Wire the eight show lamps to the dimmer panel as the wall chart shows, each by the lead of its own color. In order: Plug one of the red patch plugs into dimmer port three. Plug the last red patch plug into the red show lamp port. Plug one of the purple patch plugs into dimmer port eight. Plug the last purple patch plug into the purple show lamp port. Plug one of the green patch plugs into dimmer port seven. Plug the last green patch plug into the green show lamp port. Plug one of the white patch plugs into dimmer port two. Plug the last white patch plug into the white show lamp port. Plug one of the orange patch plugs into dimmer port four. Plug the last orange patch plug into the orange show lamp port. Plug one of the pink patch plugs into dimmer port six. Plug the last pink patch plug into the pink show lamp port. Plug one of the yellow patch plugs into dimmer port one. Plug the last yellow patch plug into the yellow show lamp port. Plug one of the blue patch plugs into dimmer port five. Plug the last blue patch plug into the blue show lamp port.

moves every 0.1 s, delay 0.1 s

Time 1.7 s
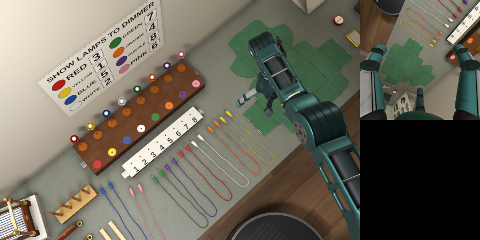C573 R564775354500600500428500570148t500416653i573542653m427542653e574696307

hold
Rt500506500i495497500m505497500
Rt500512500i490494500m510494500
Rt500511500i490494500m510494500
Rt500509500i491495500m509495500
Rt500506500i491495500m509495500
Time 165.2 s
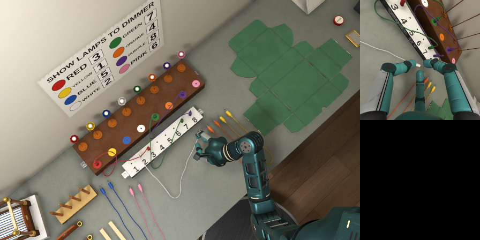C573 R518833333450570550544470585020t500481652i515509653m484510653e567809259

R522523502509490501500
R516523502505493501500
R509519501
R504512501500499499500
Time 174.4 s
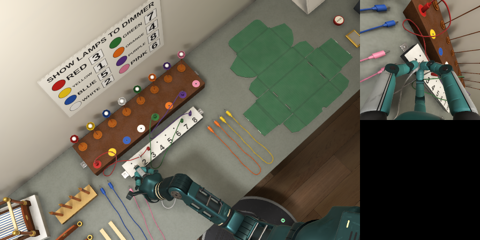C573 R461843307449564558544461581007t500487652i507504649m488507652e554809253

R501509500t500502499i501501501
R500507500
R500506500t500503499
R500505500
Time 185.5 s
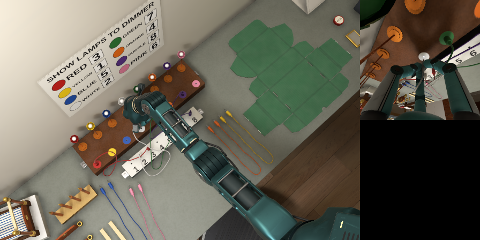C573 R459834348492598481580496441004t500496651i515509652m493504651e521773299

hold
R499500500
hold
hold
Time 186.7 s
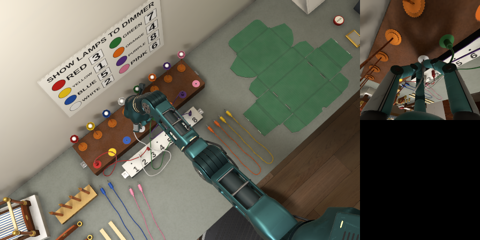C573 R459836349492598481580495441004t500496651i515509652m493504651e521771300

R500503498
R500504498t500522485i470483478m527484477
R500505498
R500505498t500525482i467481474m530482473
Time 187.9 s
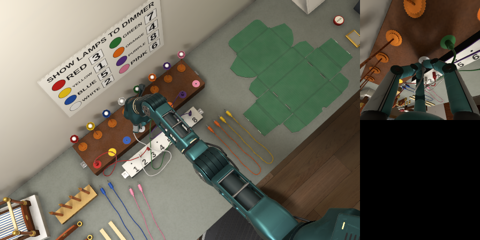C573 R459837350491598484580497440003t500496650i515509652m493504650e521772299

R500494500
R501492499t500524483i468481475m530483474
R502492498t500520487i472484480m526485480
R501493498
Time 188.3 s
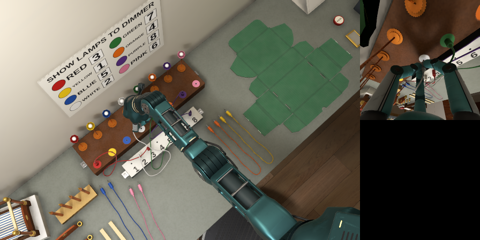C573 R459835349492598482580496441003t500496651i515509652m493504651e521771300

R501495499
Rm526485479
R500500500
hold
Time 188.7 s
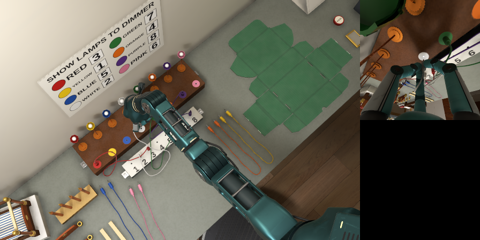C573 R459833349492598481580495441004t500496651i515509652m493504651e521772300

hold
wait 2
R500504501500500499500
R501508502
R501508501
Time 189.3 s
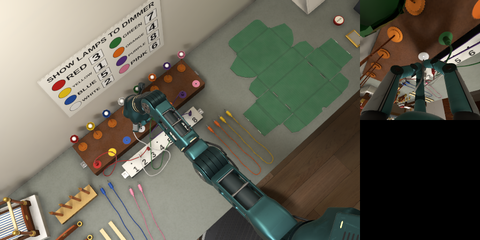C573 R459834349492598481580495441004t500496651i515509652m493504651e521771300

R500506499501500500500
R499504498
R500503497
R500502498
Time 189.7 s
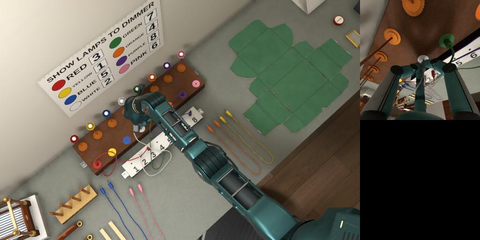C573 R459836349493598482580495441004t500496651i515509652m493504651e521771300

R500503499
R500504499t500522485i470483478m527484477
R500505499t500525482i467481474m531482473
R500506499t500527479i464479469m533481468
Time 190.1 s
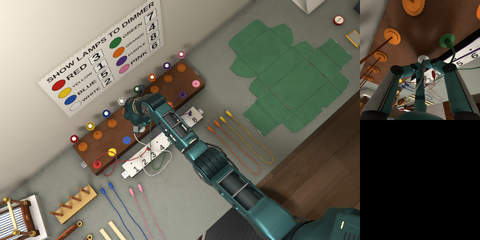C573 R459837349492598483580496441003t500496651i515509652m493504651e521772299

R500506499t500528478i463478467m535480466
hold
hold
R500501499
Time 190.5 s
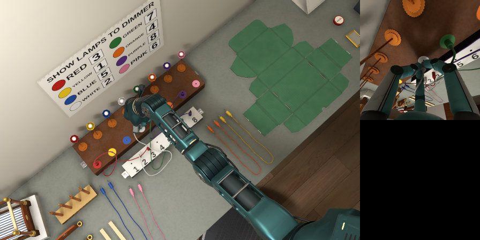C573 R459837349492598484580497440003t500496650i515509652m493504650e521772299

R500496500
R500494500
R501492500t500524483i468481475m530483474
R502491499t500520487i472484480m526485480
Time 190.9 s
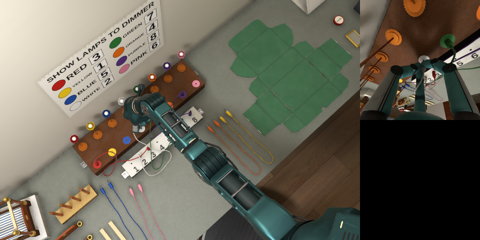C573 R459836349492598483580496441003t500496650i515509652m493504651e521772299

R502492498
R501496499
Rm526485479
hold
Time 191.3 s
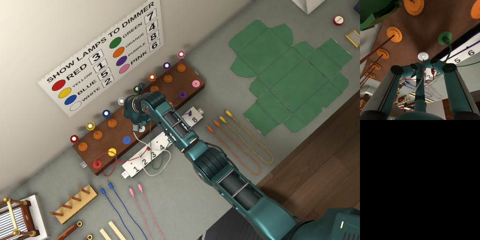C573 R459833349492598482580495441003t500496651i515509652m493504651e521773299

hold
R500499499
hold
hold
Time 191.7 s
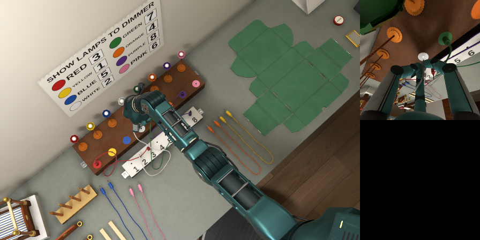C573 R459833349493598482580495441003t500496651i515509652m493504651e521772299

hold
R503494499
R509488497500498500500
R519486493504492498500
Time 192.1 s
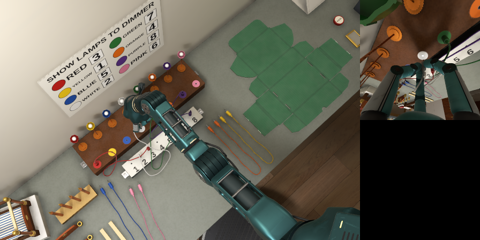C573 R460832349493598482581495441003t500496651i515509652m493504651e521773299

R529490489508484496500t500522485i470483478m528484477
R532495486512476494500t500525482i467481474m531482473
R531499486514471494500t500527479i464479469m533481468
R528502487515469494500t500528478i463478467m535480466
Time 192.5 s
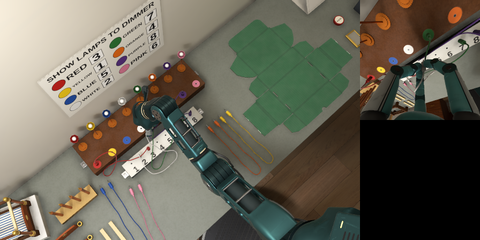C573 R471828344501600494593497462003t500496651i515509652m493504651e528785293

R527505489515469495500
R526506489516469496500
R526506489516469497500
R525506490516470498500
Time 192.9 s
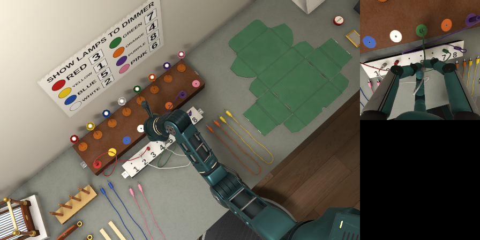C573 R483830340504598519600495505003t500496650i515509652m493504651e535797285

R525507490517470499500
R524508490517470500500
R524509491517470500500
R523509491517471501500
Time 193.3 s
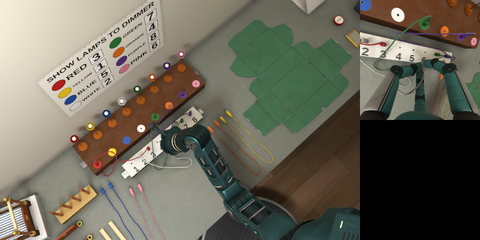C573 R492832337491590542589488544003t500496650i515509652m493504651e547808274

R522510492517472501500t500525481i466480472m532482471
R521510493517474502500t500521486i471483479m527485478
R520511493516475502500t500520487i472484480m526485480
R519512493516477502500
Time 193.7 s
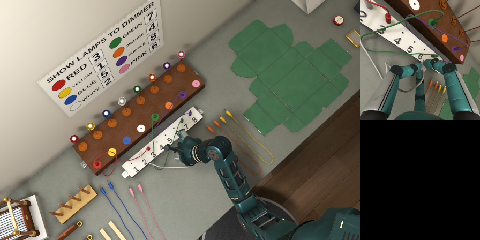C573 R501836334470578555567476570003t500496651i515509652m493504651e558814264

R518513494515479503500m526485479
R515515495511484502500
R511516496508489501500
R506512498504494500500
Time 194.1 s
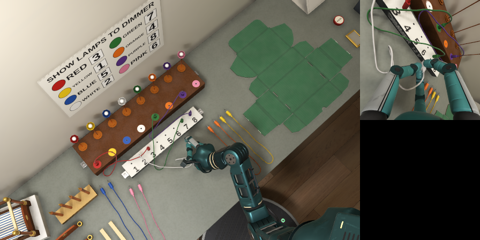C573 R508841332452566558547464580003t500496651i515509652m493504651e566817254

R502505499
R500500500500500500500
hold
R500500500
hold
R500501500t500518488i474485482m523487482
R500505500t500514492i480488488m518490488
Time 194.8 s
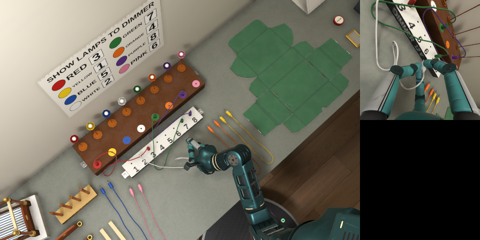C573 R508843331450564558545462581003t500496651i515509652m493504651e567817252

R500511500t500511494i484491491m514492491
R501513499t500509495i486492492m512493493
R501513499t500507496i488493493m510494494
R501513499t500506497i490494495m508495496
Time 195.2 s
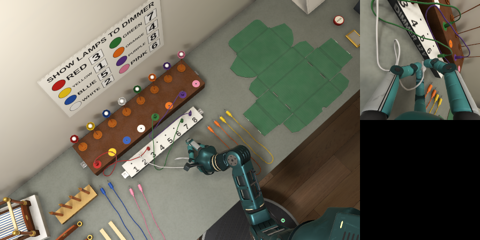C573 R508847331450564558545462581005t500495651i516509653m493504651e567817251

R500513500t500504498i492496496m506497497
R500510500t500502499i497498499m502499499
R500506500t500500499i500500499m500500499
R500503499t500499500i501500500m499500500
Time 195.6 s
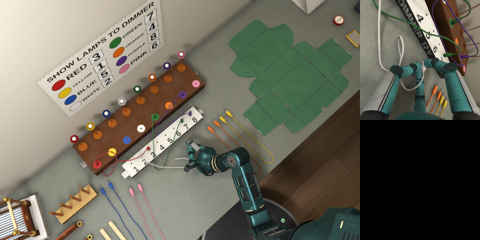C573 R509852331450564558545462581006t500495652i517510653m492505652e568817250

R500500500t500501500i499500500m501500500
R500493500t500499500i499500500m500500499
R501486499t500497500i503502500m498501500
R507485492t500490500i505503499m495503500
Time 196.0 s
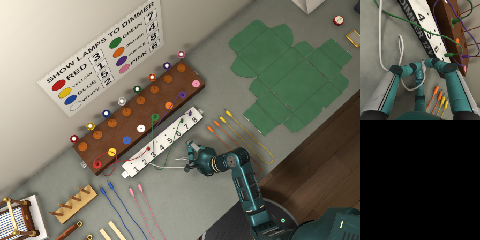C573 R509852331450564558545462581009t500494652i518510653m491505652e568817250

R513487484t500490500m494503500
R517490480t500492501i501501500m495503501
R516491481i498499500
R510494488i498499500
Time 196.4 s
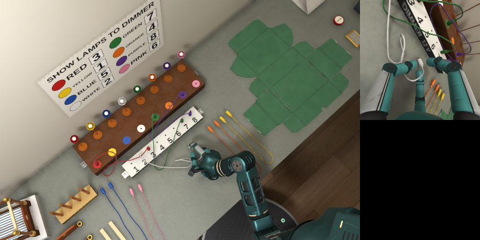C573 R513846326450564558545462581023t500483652i522513652m486508652e570818245

Rt500499500i495497500
R500500500
Rt500502499i499499499m502499499
Rt500506498i496498497m506496497
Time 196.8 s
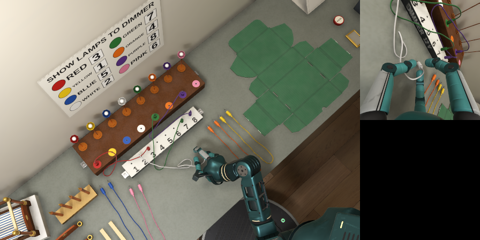C573 R516845323450564558545462581022t500482652i518510653m484509653e571818242

Ri496498497m507496497
hold
Ri499499500m502499500
Rt500500501i501501501m499500501
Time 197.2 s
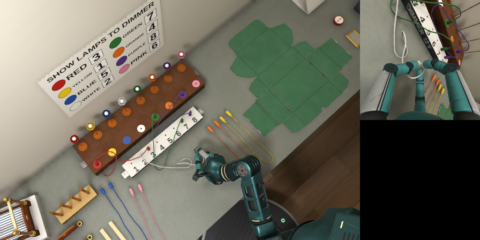C573 R516845323450564558545462581010t500487651i514508650m490506650e571818242

Rt500499501m498501501
Ri502501501
Rm499501501
Ri501501501
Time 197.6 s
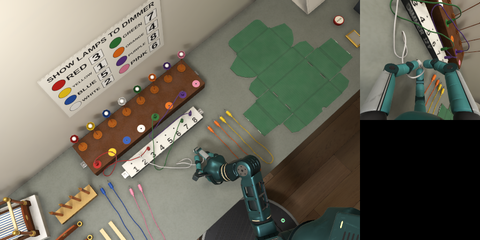C573 R516845323450564558545462581012t500487651i515509651m489506651e571818242

hold
hold
Rm499500500
R501497500
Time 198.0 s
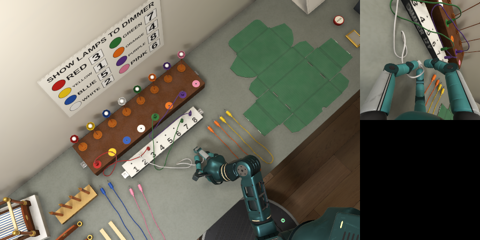C573 R516845323450564558545462581014t500487652i516510652m488507652e571818242

R502488499i501500500
R505479497500501500500
R514479490500507500500
R523488483500513500500
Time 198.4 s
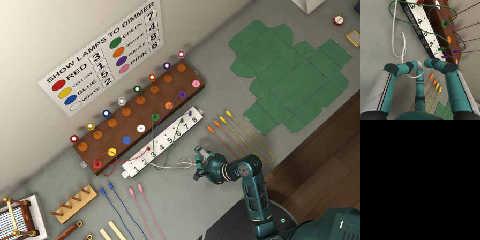C573 R517840322450564558545462581015t500487652i517510652m488507652e570818243

R522506483500513500500
R515519489500509500500t500499500
R507520495
R503513499500502500500
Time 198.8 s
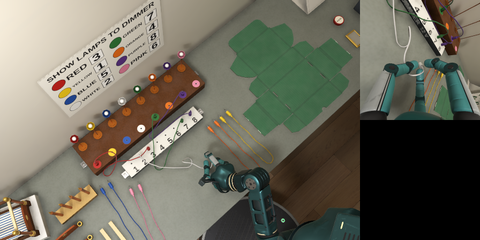C573 R525841316460564565557462573015t500487652i517510652m488507652e573817231

R501506500
hold
hold
hold
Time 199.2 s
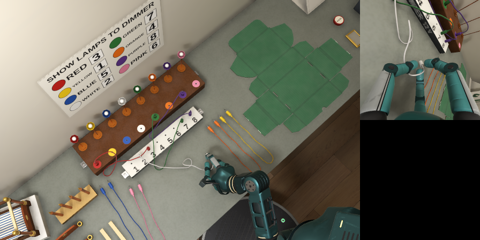C573 R526845316461564566558462572016t500486652i517510652m488507652e574816229

hold
hold
hold
R500498500
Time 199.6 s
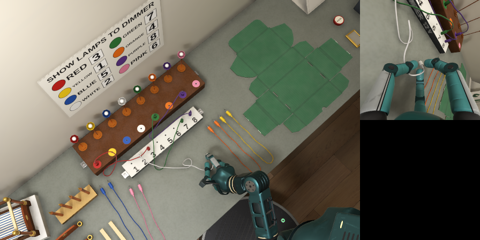C573 R526845316461564566558462572016t500486652i517510652m488507652e574816229

R499489499
R499479498500501499500
R498476497497505496500
R497480496493510491500
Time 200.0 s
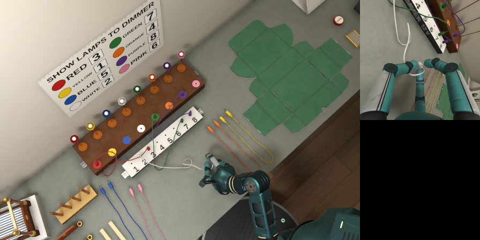C573 R526840316462565566558462572016t500486652i517510652m488507652e574817230

R496487496490514488500
R496492496491518487500
R496496496492522486500
R495498495494524485500
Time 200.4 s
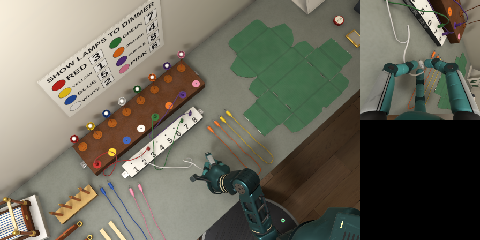C573 R525834314484576563565460564016t500486652i517510652m488507652e572818239

R495501494497527486500
R495503494500530488500
R496504495504531491500
R496505495508531494500
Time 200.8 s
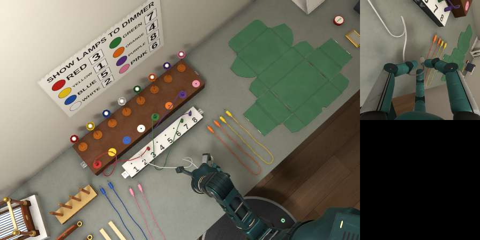C573 R524835312523578558576449539016t500486652i517510652m488507652e565817248

R497507495512530498500
R497508495514530502500
R497510495516528506500
R497512495517525509500
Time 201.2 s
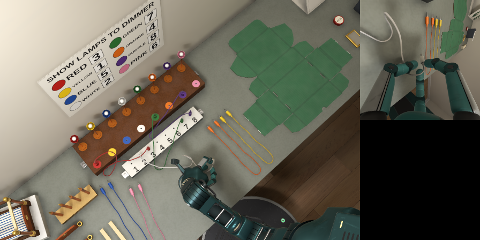C573 R523837310551569552582443495016t500486652i517510652m488507652e560817249

R499514495516519510500
R499513496513514510500
R500512497508508507500
R500510498
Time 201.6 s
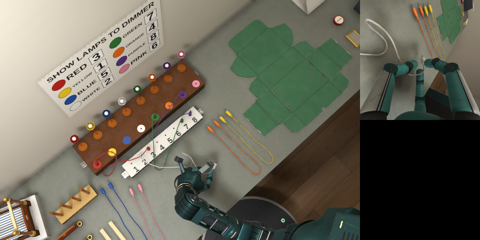C573 R523842308557564551582459460016t500486652i517510652m488507652e562817246

hold
R500502500500500500500
hold
hold
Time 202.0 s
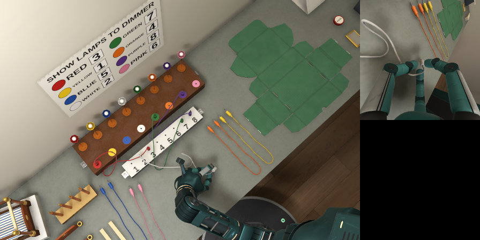C573 R523845307557565551582462457016t500486652i517510652m488507652e563817245

hold
hold
hold
R498503498
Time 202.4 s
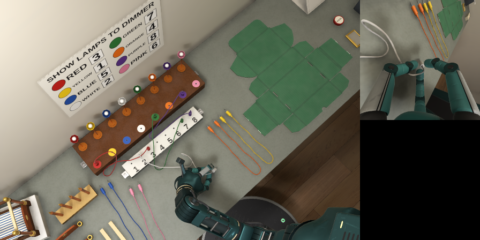C573 R523845307557565551582462457016t500486652i517510652m488507652e563817245

R497506495
R496508494t500493501i505503501m494504501
R496508494t500480502i514508502m483510502
R497506495t500473501i519511501m477514501
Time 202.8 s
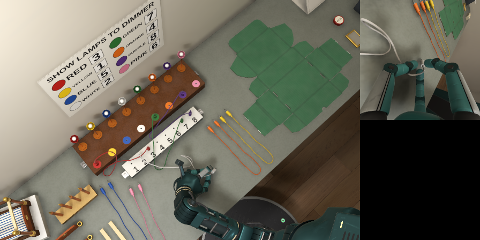C573 R522847306557565551582462457018t500484652i518510652m487508652e563817245

R498504496t500478500i516509500m480511500
R499502498
R499501499
R500500499
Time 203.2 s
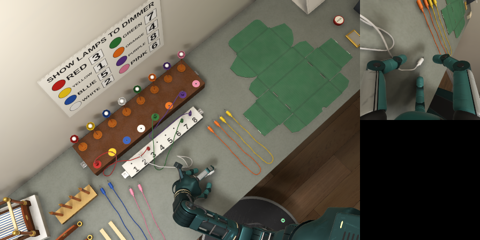C573 R521848304557565551582462457067t500457653i536521653m464521653e563817245

R500500498
R500500498
R500500498
R500500498
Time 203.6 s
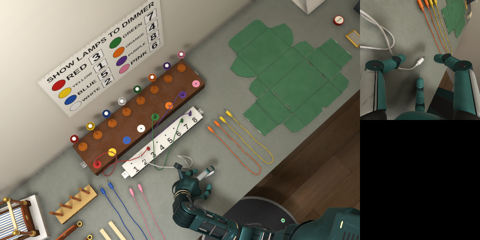C573 R521849303557565551582462457070t500456653i537522653m462522653e563817245

hold
R500500498
hold
R500500498
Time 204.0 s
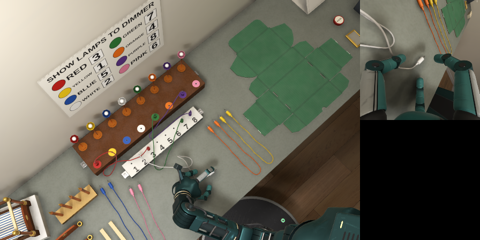C573 R521849303557565551582462457070t500456653i537522653m462522653e564817245

hold
R499500498
R499499498
R500496499
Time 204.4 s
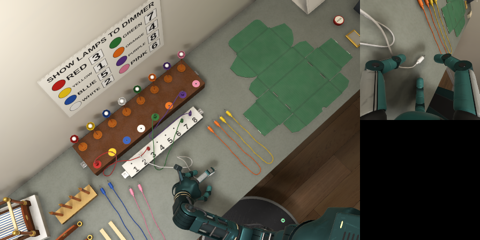C573 R521849302557565551582462457070t500456653i537522653m462522653e564817244

R501492500
R501489502
R501489504
R501493503
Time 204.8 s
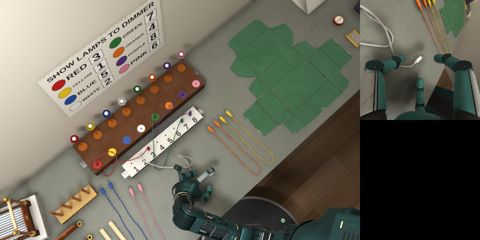C573 R521846302557565551582462457070t500456653i537522653m462522653e563817245

hold
hold
R500500500
hold
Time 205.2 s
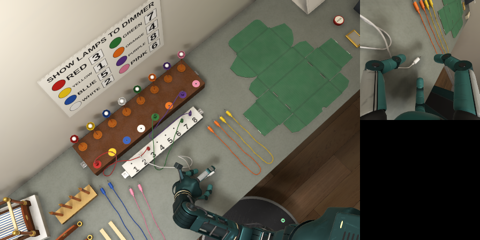C573 R521844303557565551582462457070t500456653i537522653m462522653e563817245

hold
hold
Rt500506500i495497500m505497500
Rt500512500i490494500m510494500
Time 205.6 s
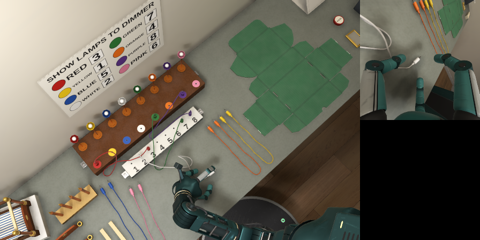C573 R521844303557565551582462457070t500456653i537522653m462522653e563817245

Rt500513500i489494500m511494500
Rt500513500i489494500m511494500
Rt500513500i489494500m511494500
Rt500512500i489494500m511494500
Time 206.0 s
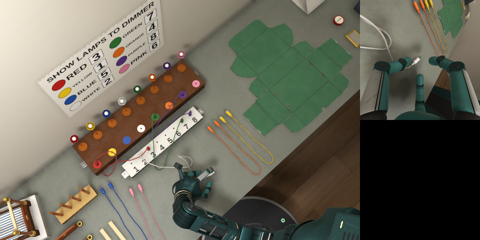C573 R521844303557565551582462457042t500472653i526515653m474515653e563817245

Rt500509497i489494496m511493496
Rt500502499i498499499m502499499
Rt500504499i496497498m505497498
Rt500513495i484491492m516491492
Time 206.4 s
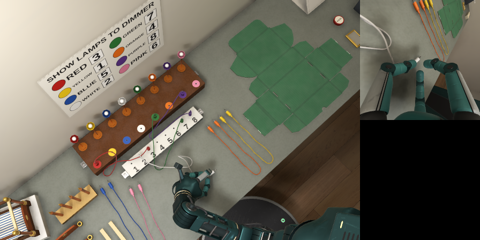C573 R521844303557565551582462457020t500482651i516509651m484509651e563817245

Rt500500501i501501501m499500501
Rt500502499i498499499m503499499
Rt500492504i508505505m492505505
hold
